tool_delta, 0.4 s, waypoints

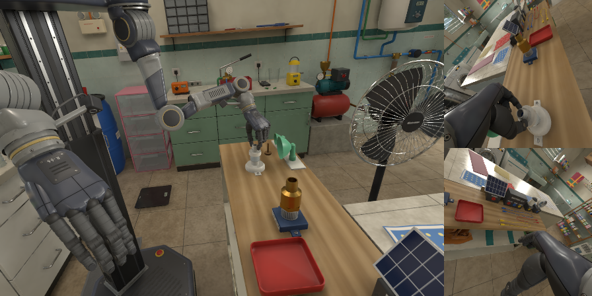R -200 257 255, 0 100 0, 83 0 -56, 96, tips 15 -12 123, 21 106 124, 4 106 125, -13 107 122, -28 104 102. L 106 397 812, -1 100 1, -58 -2 82, 13, tips 16 -25 124, 17 -63 126, 7 -44 69, -10 -42 62, -22 -40 56. Base. Camera 501, -3 44 90, 100 7 0

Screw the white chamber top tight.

R500500500 L500500500500500500487t498477494i503524492m500500500r500500500l500500499 B500500500
